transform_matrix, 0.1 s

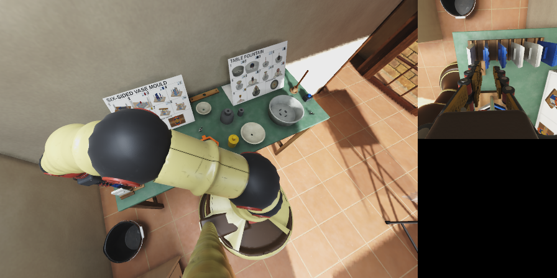R 276 575 171, 0 0 -100, 99 16 0, 23. Camera 32 184 903, 40 -11 -91, -26 -97 1
matrix: -0.164 0.986 0.004 0.276 0.986 0.164 -0.002 0.575 -0.003 0.003 -1.000 0.171; gripper: 0.023

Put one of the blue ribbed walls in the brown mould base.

matrix: -0.164 0.987 0.000 0.274 0.986 0.164 0.010 0.587 0.009 0.002 -1.000 0.147
